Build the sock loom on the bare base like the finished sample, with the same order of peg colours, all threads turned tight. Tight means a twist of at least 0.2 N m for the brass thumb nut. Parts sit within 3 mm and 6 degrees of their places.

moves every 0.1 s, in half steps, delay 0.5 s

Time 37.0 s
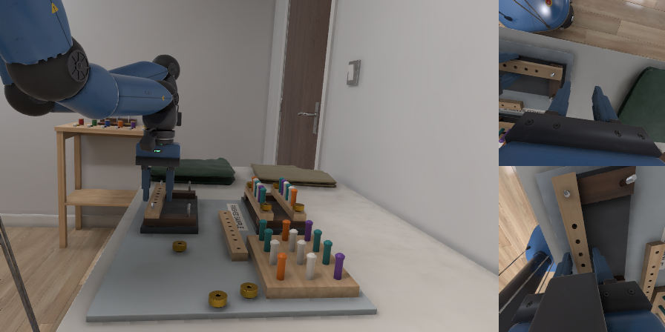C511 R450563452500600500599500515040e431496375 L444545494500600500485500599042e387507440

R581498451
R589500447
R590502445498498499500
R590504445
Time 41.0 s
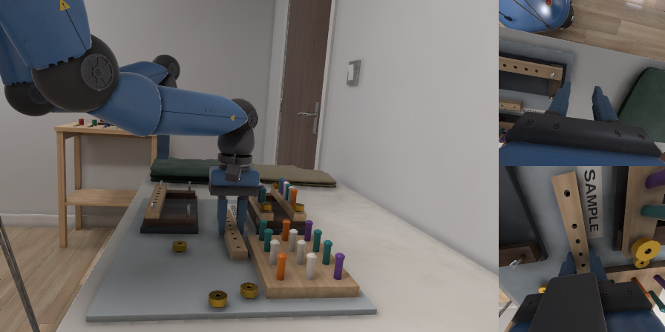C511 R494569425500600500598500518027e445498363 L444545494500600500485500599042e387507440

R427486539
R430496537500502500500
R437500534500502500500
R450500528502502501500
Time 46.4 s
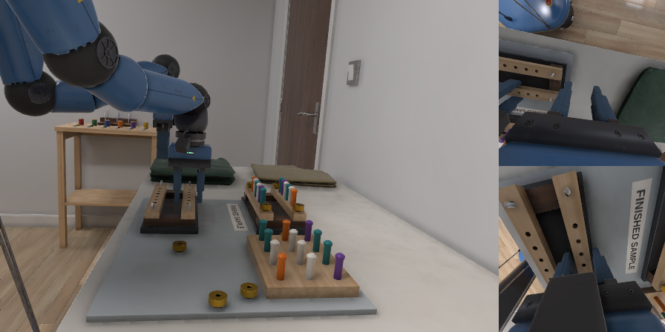C511 R468564454500600500599500515040e439490381 L443545494500600500485500599038e387507440

R533454436 L540510398
R546454406 L543512388
R554456390 L542512385
R556456386 L542512385
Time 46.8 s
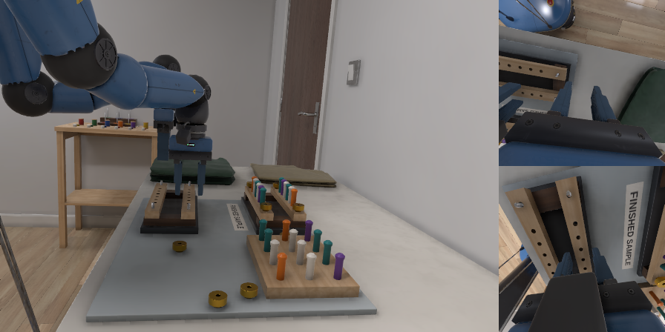C511 R468558454500600500599500515040e439491380 L445546489500600500485500599038e387507439

R557460385497498501500 L544514386498498499500
R557466385 L544514386
R557476385 L545512385
R560486384 L545512385
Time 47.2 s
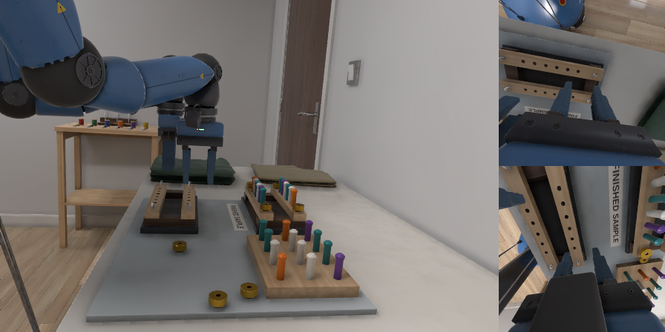C511 R476548437500600501599500514040e439497369 L454548467500600500485499599038e384508433

R560494384 L545512385
R559500386 L545514385
R559502386499498497500 L545512385
R559502386 L544512386
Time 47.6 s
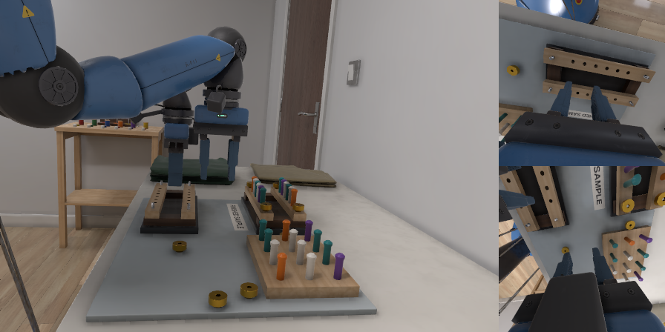C511 R490539409500600500599500515040e439503352 L464552438500600500484499599038e386508429

R558502383 L544512386498498499500
R558500383 L545512385
R558498383 L546512383
R559498386497500501500 L545512385
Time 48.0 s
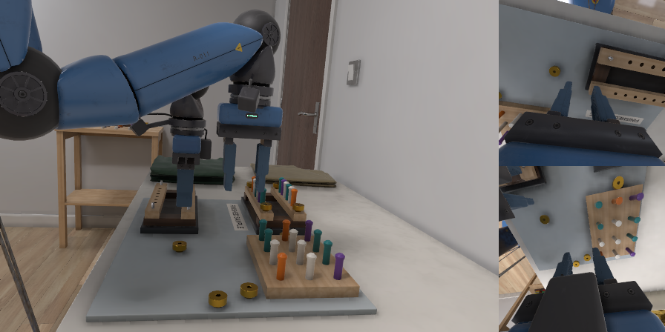C511 R503538384500600501599500516040e439505342 L473555413500600501484499599038e395506425

R559500386 L544510391
R560500384500498500500 L541510399
R556500386 L532508417
R551500398 L523504444
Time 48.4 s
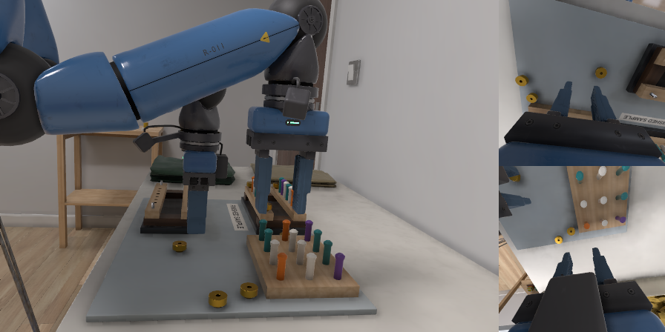C511 R513538361500600501599500516040e441505338 L482557391500600500483499599038e405503418

R541500417 L514500469
R528498442 L507500485
R517498468
R508500486
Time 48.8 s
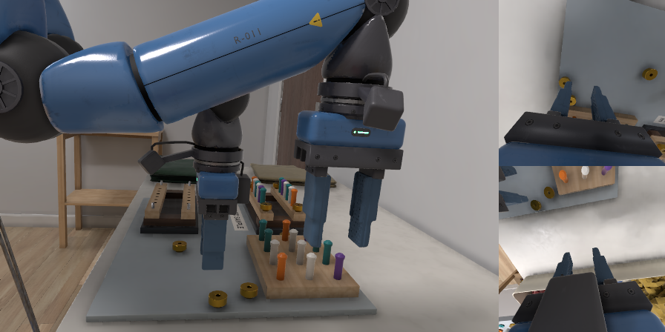C511 R527538333499600501599500517040e451503331 L491560365499600500483499599038e421491403

R504500493498500499500
hold
hold
hold
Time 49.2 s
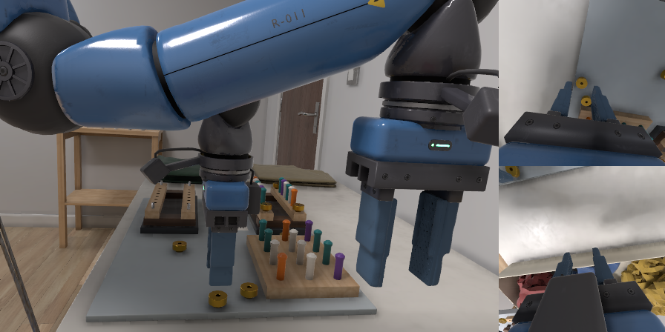C511 R533538320500600501599500517040e456501327 L493561361500600500483500599038e424488400

L500508500500484500500
L500518500500470500500
L501530498500466500500
L501540498500468500500
L500534500500480500500
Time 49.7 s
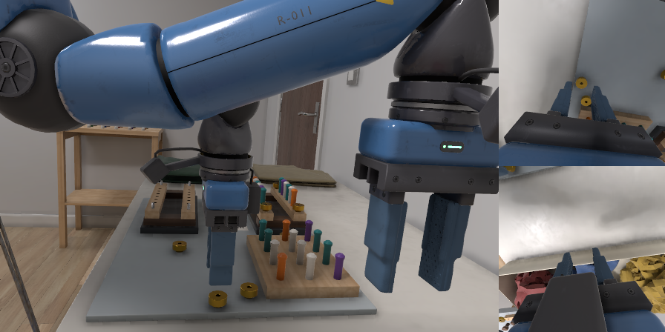C511 R534538319500600500599500517040e457500326 L493561361500600500483500599038e424488400

L500524500500492500500
L500512500
L500504500
hold
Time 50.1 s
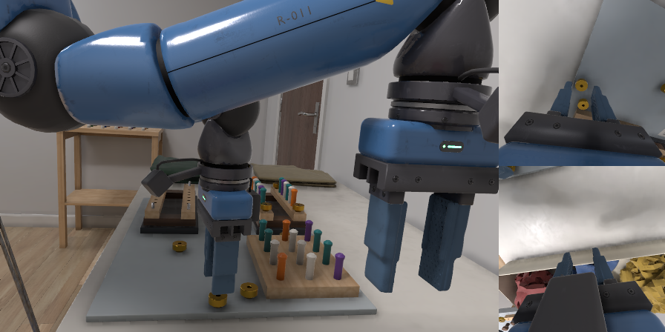C511 R534538319500600500599500517040e457500326 L493566361500600500463500593038e426486399

hold
hold
R500498500500500500494 L500500500500500500462
hold
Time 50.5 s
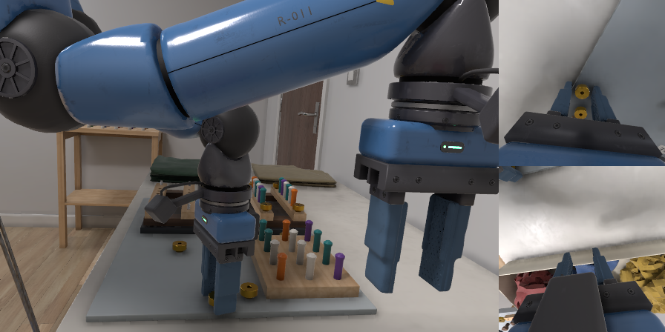C511 R534538319500600500599500517040e457500326 L493571361500600500457500590038e428485398

hold
hold
hold
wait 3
R496500510 L497496501
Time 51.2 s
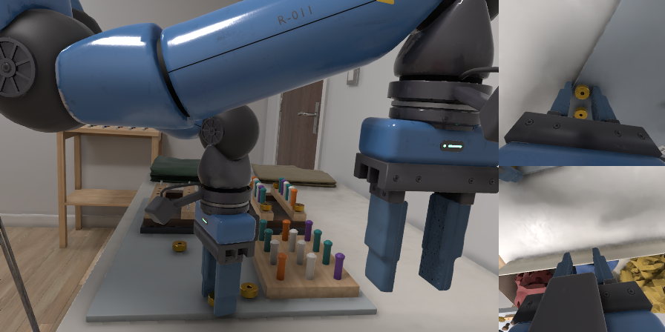C511 R534538319500600500599500517034e457500326 L493571361500600500457500590031e428485398

R495500527 L497490501
R492498556 L495480516501488498500
R488498589 L491466541501470498500
R486500611 L481460573500450500500
R484500622 L473456601500428500500
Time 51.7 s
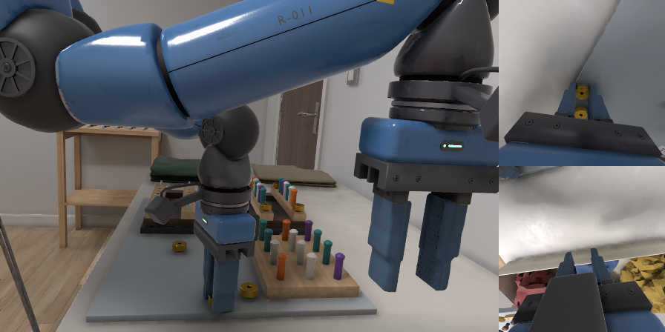C511 R534538319500600500599500517034e457500326 L493571361500600500457500590024e428485398

R485498624 L470456618500416500500
R486498623 L468456624500412500500
R487502621 L468458624499410502500
R484512622 L470462622501410503500
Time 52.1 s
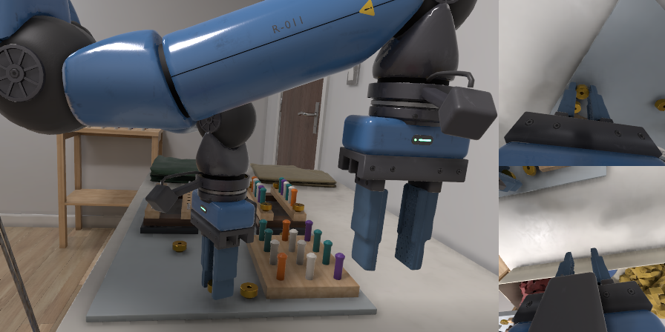C511 R532538334500600500599500517034e455501332 L492565367500600500443500582024e420493405

R484522622 L470470622502410501500
R486532623 L470480625502410501500
R486540623 L470490625502410501500
R486544623 L470496625502410501500
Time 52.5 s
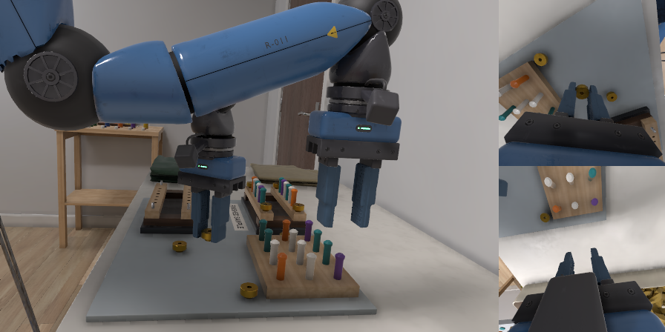C511 R529538361500600500599500517034e455500341 L485555393501600499405501532024e407502418

R487544621 L469498624502410501500
R487544616 L468500624500410500500
R489542599 L470500625500410500500
R492538570 L470500625502410501500
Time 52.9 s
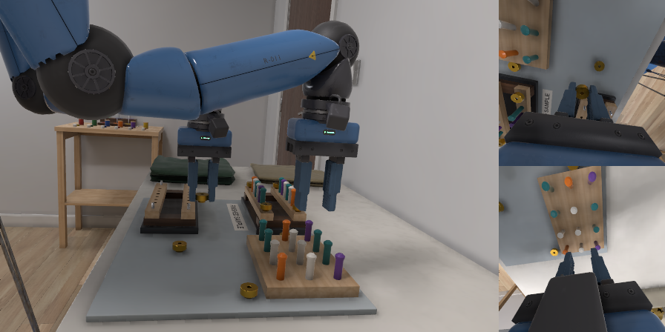C511 R526544388500600500599500517034e457497352 L479550420500600499406500465024e399505427

R496530545 L470500618502414501500
R498520522 L472500610502420501500
R499510509 L478500590502436501500
R501504503 L486500562503456499500
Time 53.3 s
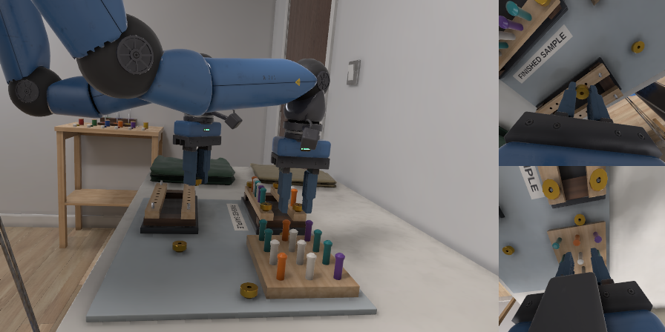C511 R523553412500600499599500517034e461492362 L473549443500600499442500418024e395506431

L492500535503474499500
R501500498 L497500517502486501500
L499500506
hold
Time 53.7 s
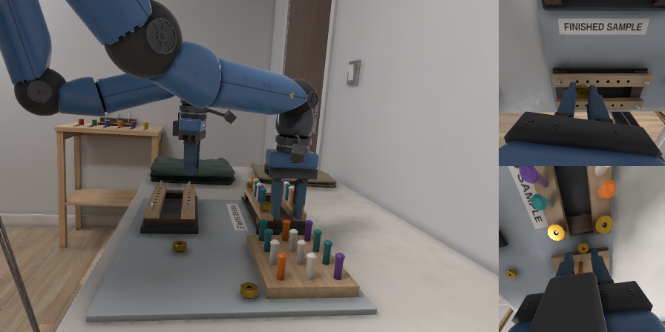C511 R522560423500600500599500517034e464486370 L466549469500600499503499400024e395506437

L499498502
hold
hold
hold
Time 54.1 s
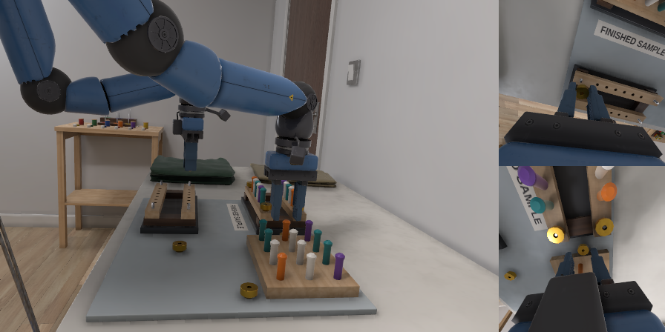C511 R522560424500600500599500517034e464485371 L464549479500600500527500404024e396505440

R500510500500500500503
R500520500
R500532500
R502540501
R502534501
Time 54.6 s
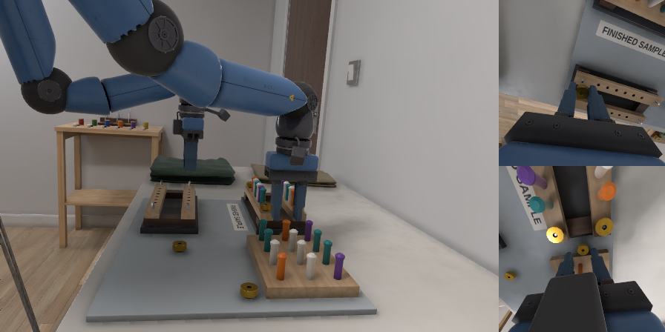C511 R522560424500600500599500517034e464485371 L464549479500600500527500404024e396505440

R500524500
R500512500
R500504500
hold
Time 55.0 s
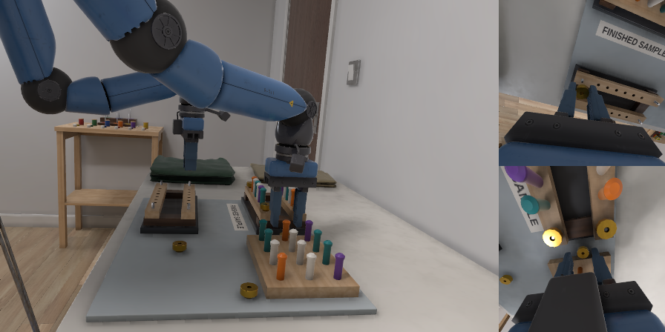C511 R522566424500600500599500517037e467482373 L464549479500600500527500404024e396505440

hold
hold
R500500500500500500462
hold
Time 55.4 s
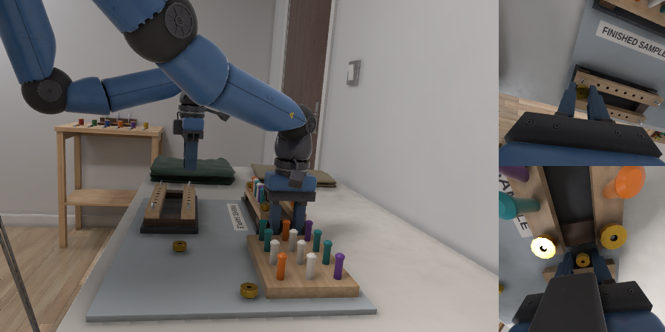C511 R522571424500600500599500517037e468480374 L464549479500600500527500404024e396505440

hold
hold
hold
hold
R500492500
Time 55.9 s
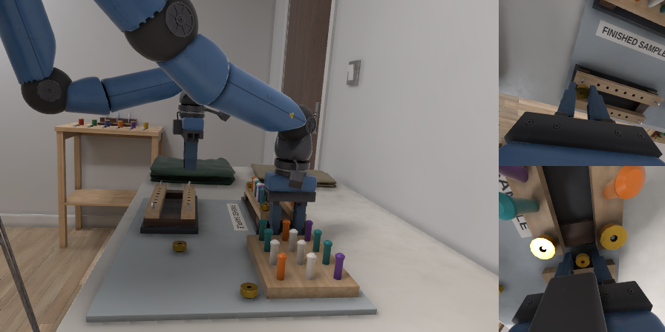C511 R522571424500600500599500517036e468480374 L464549479500600500527500404024e396505440

R500478500
R497454501500498500500
R493428500500494500500
R475420499500478500500
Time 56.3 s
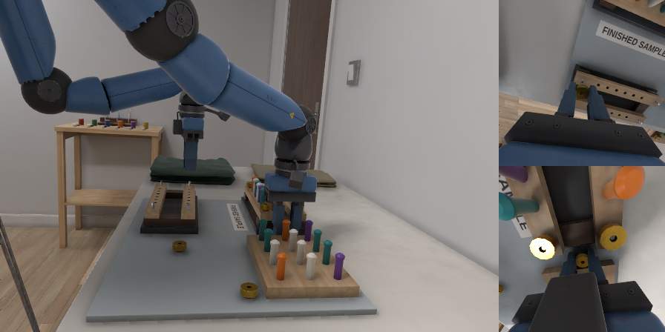C511 R522571424500600500599500517024e468480374 L464549479500600500527500404024e396505440

R449426499499452502500
R425448501497428501500
R406474503500408500500
R396492502500398500500
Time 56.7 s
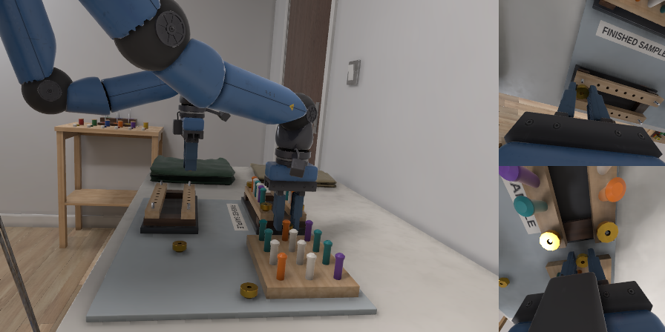C511 R522564424500600500598500518024e466483372 L464549479500600500527500404024e396505440

R394498501499394502500
R394500501499394502500
R393500502500396500500
R393500502500396500500
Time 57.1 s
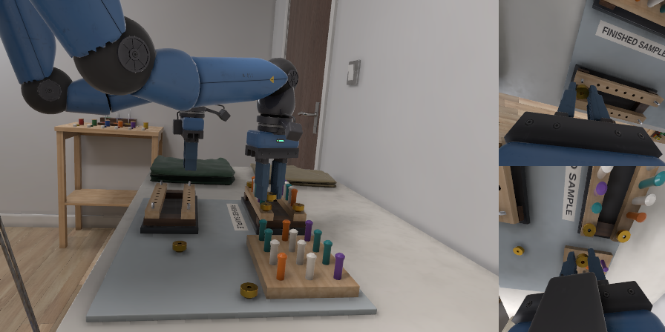C511 R510550424500600500582500557024e456492367 L464549479500600500527500404024e396505440

R394500501499394502500
R400500502499398502500
R407500502499408502500
R426500502500426500500
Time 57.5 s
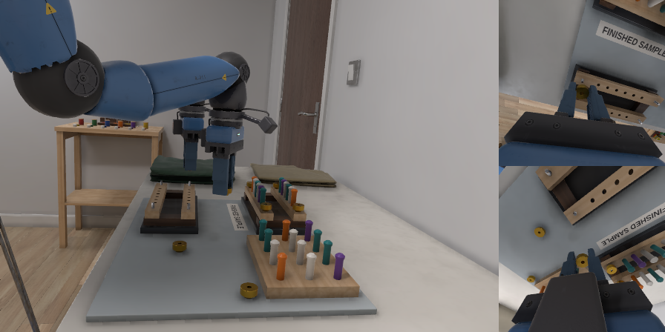C511 R486549425500600500516500599024e442500361 L464549479500600500527500404024e396505440

R450500502502448501500
R471500501501470503500
R486500501499486502500
R496500500
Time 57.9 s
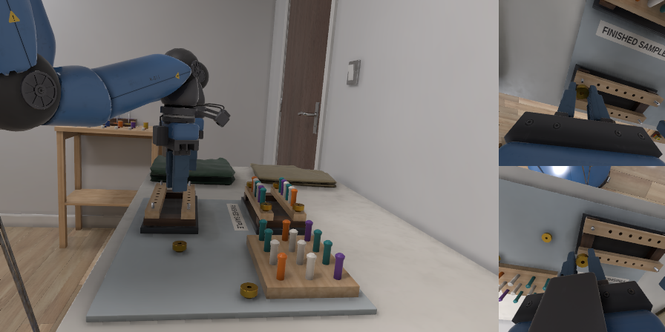C511 R463549425500600500441501581024e432504354 L464549479500600500527500404024e396505440

R498500499
hold
hold
hold
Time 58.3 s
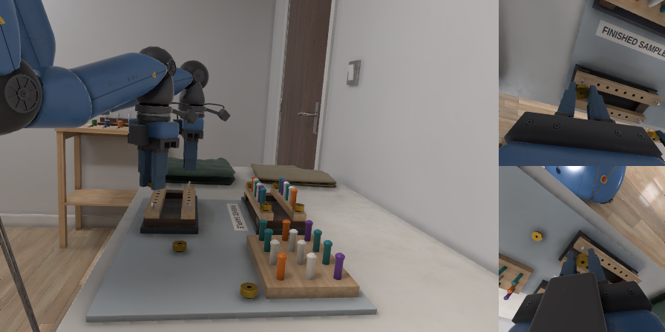C511 R453549426500600500417500556024e427505352 L464549479500600500527500404024e396505440

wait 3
R500502500 L501502498
R500506500 L501506498
R501510498 L502510501
R501510498 L502510501
R500510500 L500510500
R500510500 L500510500
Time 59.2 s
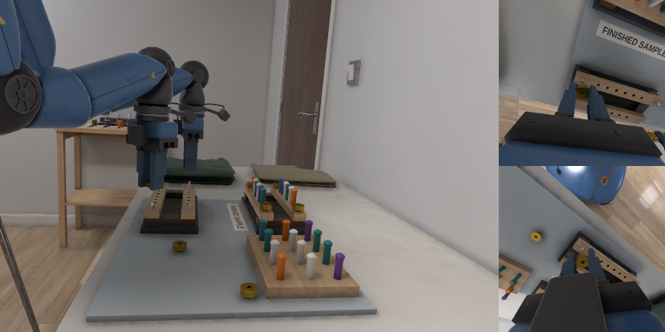C511 R453549426500600500417500555024e427505352 L464549479500600500527500404024e396505440

R500510500 L500510500
R500510500 L500510500
R500508500 L500510500
R500508500 L498510499
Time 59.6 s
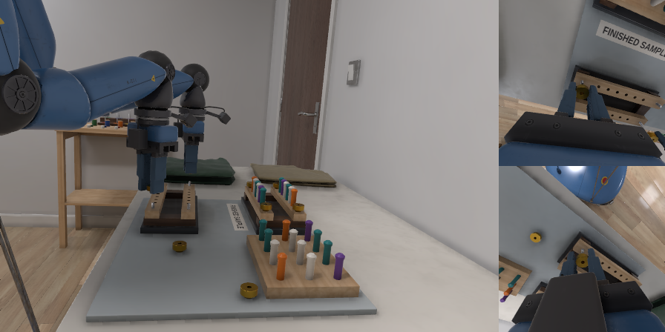C511 R453552426500600500417500555024e427505351 L465552479500600500527500404024e396505440

R500510500 L498510499
R500510500 L500510500
R500510500 L500510500
R500510500 L500508500
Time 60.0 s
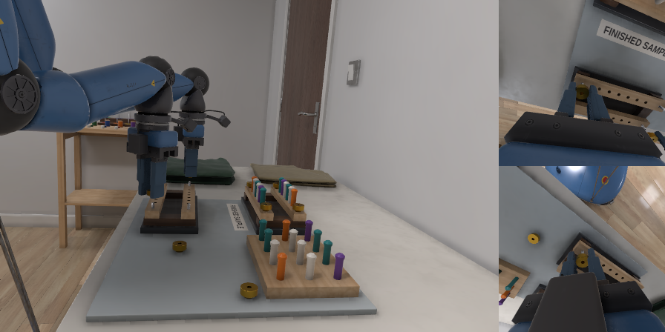C511 R453554426500600500417500555024e427505351 L465554479500600500527500404024e396505440

R500510500 L500508500
R500510500 L500510500
R500508500 L498508499
hold
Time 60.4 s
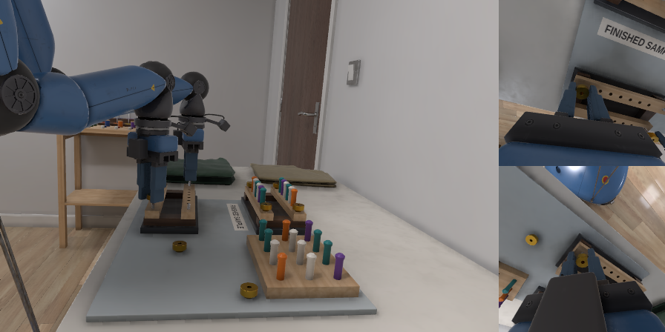C511 R453556426500600500417500555024e427506351 L465556479500600500527500404024e395505439

R500498500 L500498500
hold
hold
hold
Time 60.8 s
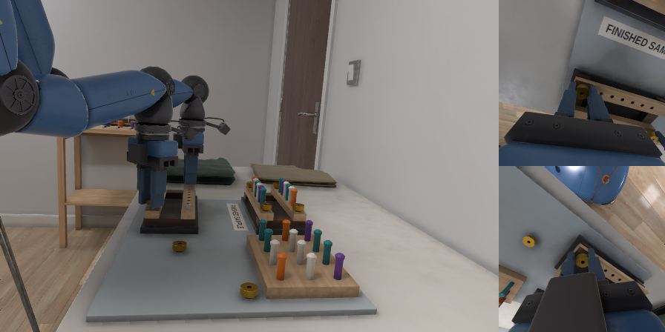C511 R453559426500600500417500555024e427506351 L465559479500600500527500404024e395505439

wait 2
R499500502500548500500 L500498500500550500500
R495500504500598500500 L500498500500598500500
R497500505501616498500 L500498500500614500500
R497500505500616500500 L500498500500616500500
R499500506500616500500 L500498500500616500500
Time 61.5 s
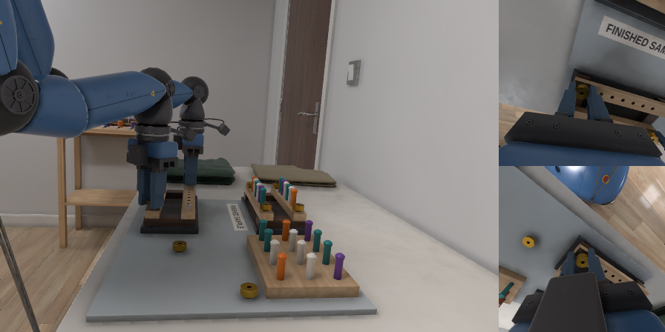C511 R453559426500600500417500555024e427506351 L465559479500600500527500404024e395505439

R500500507500616500500 L500498500500616500500
R501500506500616500500 L500498500500618500500
R501500506500618500500 L500498500500618500500
R504500505500618500500 L500498500500616500500
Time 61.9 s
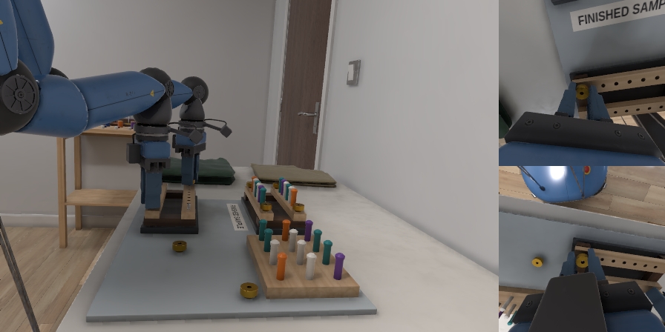C511 R453559426500600500462500592024e427505351 L465559479500600500469500405024e395505439

R505500503500616500500 L500498500500616500500
R505500503500616500500 L500498500502616501500
R506500501500616500500 L500498500502616501500
R506500499500616500500 L500498500500618500500
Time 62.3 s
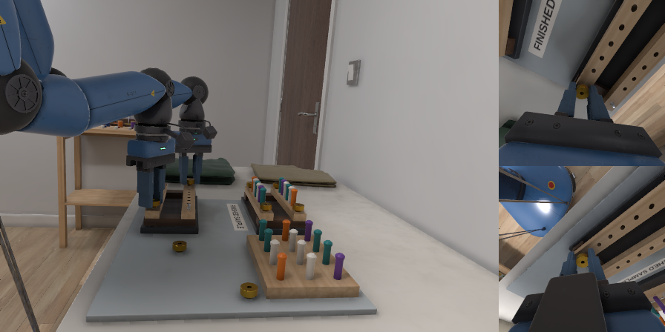C511 R453559428500600500547500588024e427505352 L465559479500600500406500465024e395505439

R506500499500618500500 L500498500500618500500
R504500498500618500500 L500498500502616501500
R505500496500616500500 L500498500502616501500
R503500495500616500500 L500498500500616500500
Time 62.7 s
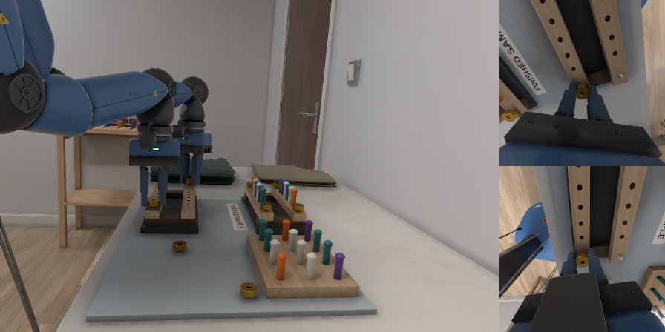C511 R454559428500600500600500507024e428505353 L465559479500600500420500560024e395505439

R501500494500616500500 L500498500500616500500
R500500496500616500500 L500498500502616501500
R499500494500616500500 L500498500500618500500
R499500494500616500500 L500498500500618500500
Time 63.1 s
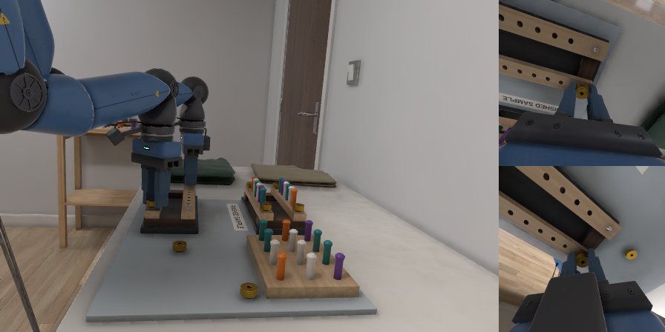C511 R455559428500600500576500435024e428505353 L465559479500600500485500599024e395505439

R496500495500618500500 L500498500500616500500
R496500495500618500500 L498498499500616500500
R495500497500616500500 L498498499500616500500
R494500499500616500500 L500498500500616500500
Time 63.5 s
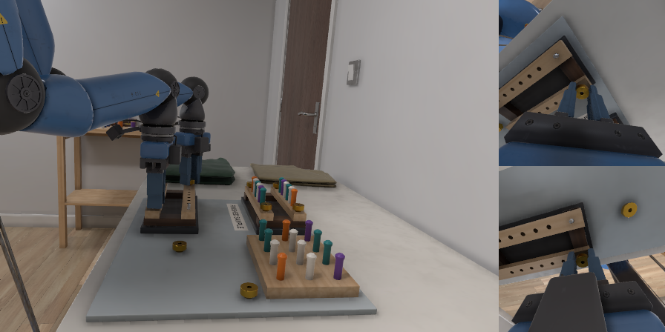C511 R456559427500600500486500401024e428505352 L465559479500600500575500566024e395505440

R494500499500608500500 L500498500500610500500
R496498500500568500500 L500498500500568500500
hold
L500498500500504500500
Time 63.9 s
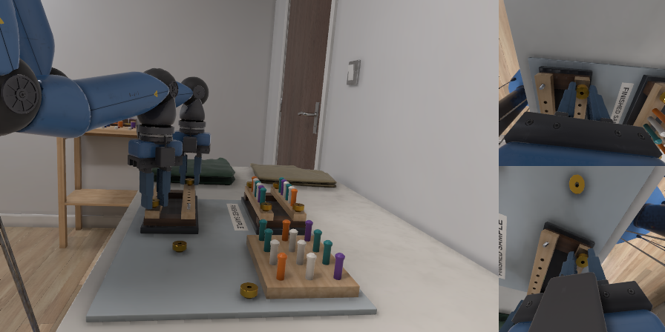C511 R455559426500600500414500449024e427506351 L465559479500600500598500483024e395505439

R500498500500500500500
hold
R500500500500500500510 L500498500500500500510
R500500500500500500509 L500498500500500500509
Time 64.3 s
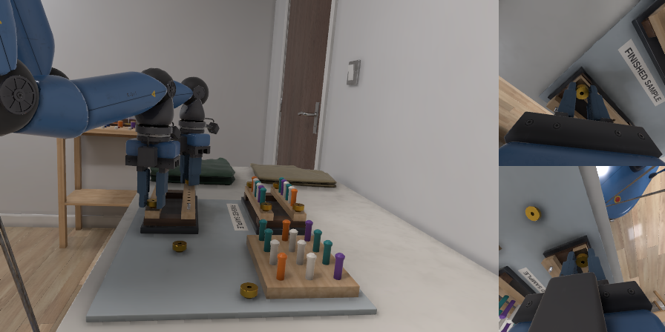C511 R454559425500600500400500510024e427506350 L465559479500600500569500428024e395505439

hold
hold
hold
L498500499
R500498500500492500500 L498500499500492500500
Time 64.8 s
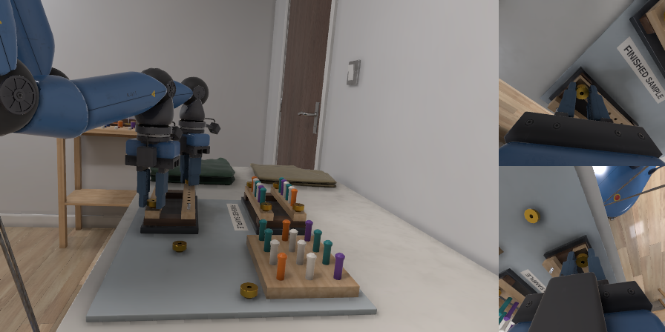C511 R454559425500600500400500510024e427506350 L465559479500600500569500427024e395505439

R500498504500450500500 L500500500500450500500
R501498510500408500500 L500500500500406500500
R500500507500390500500 L500500500500388500500
R501500503500384500500 L500500500500386500500
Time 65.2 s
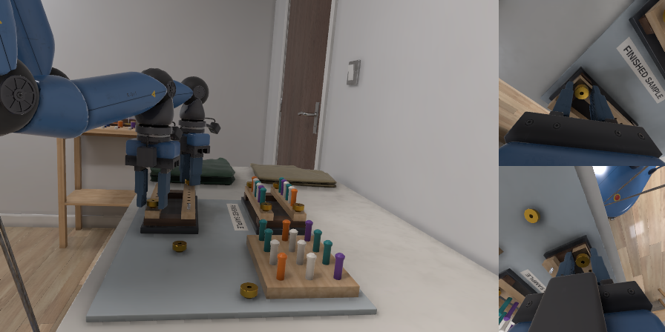C511 R454559425500600500400500510033e427506350 L465559479500600500569500427033e395505440

R500500500500384500500 L500500500500384500500
R498500499500384500500 L498498499500384500500
R498500499500384500500 L498498499500384500500
R500498500500384500500 L500500500500384500500
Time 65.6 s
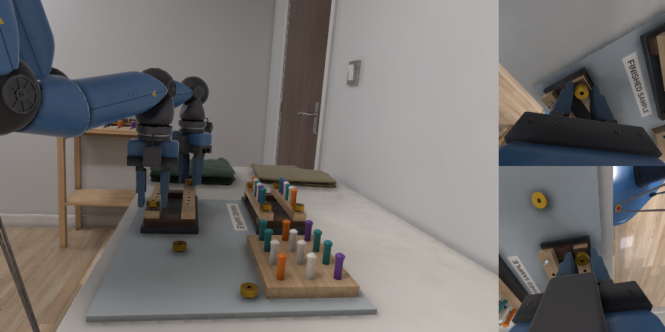C511 R454559427500600500404500473033e427505352 L465559479500600500590500457033e395505440

R500498500500384500500 L500500500500384500500
R500500500500384500500 L500500500500384500500
R500500500500384500500 L500500500500384500500
R501500498500384500500 L500500500500384500500
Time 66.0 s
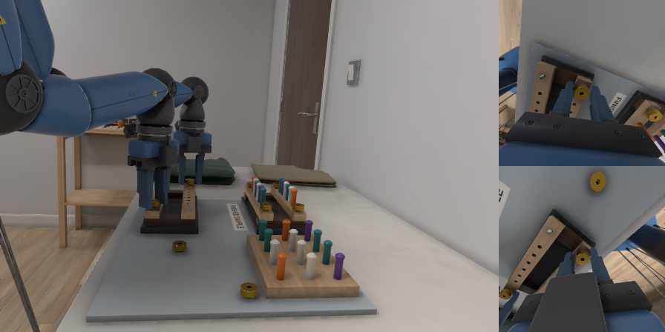C511 R454559427500600500460500408033e427505352 L465559479500600500590500543033e395505439

R500500500500384500500 L500498500500384500500
R498500499500386500500 L500498500500386500500
R500498500500386500500 L500500500500386500500
R500500500498384499500 L500500500500384500500
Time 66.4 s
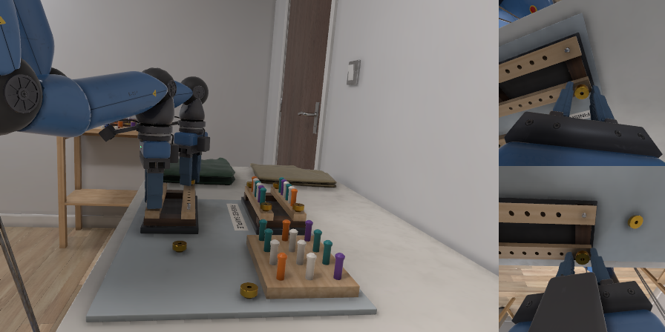C511 R454559427500600500546500411033e427505352 L465559479500600500524500597033e395505439

R500500500500384500500 L500500500500384500500
R500500500500384500500 L500498500500384500500
R500498500500384500500 L500498500501384498500
R498498499500384500500 L500500500501384498500
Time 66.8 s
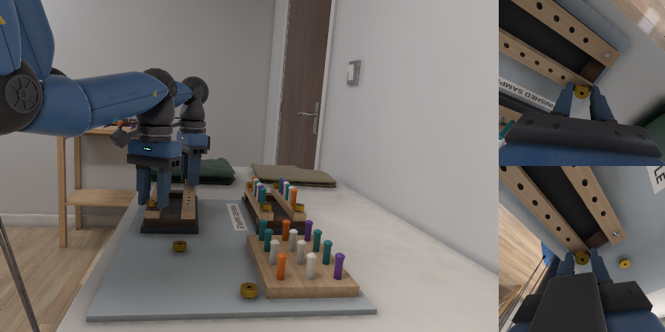C511 R454559427500600500599500490033e427505352 L465559479500600500432500573033e395505439

R500500500500384500500 L498500499500384500500
R500500500501384498500 L498500499500384500500
R500500500500386500500 L500500500500384500500
R498500499500384500500 L500500500500384500500
